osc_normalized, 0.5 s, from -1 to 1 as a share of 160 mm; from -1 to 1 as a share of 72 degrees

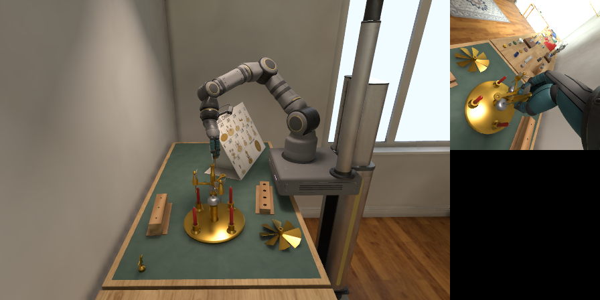R 411 205 1047, 1 0 -100, -8 100 0, 13, tips 13 27 104, 21 53 105, 5 53 105. Base. Camera 364 1015 1414, 1 -92 -40, -100 -1 -1

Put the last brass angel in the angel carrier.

[-0.080, 0.033, -0.081, 0.000, -0.004, 0.060, 0.99, 0.000, 0.000, 0.000, 0.000, 0.000, 0.000, 0.000, 0.000, 0.000, 0.000, 0.000, 0.000]
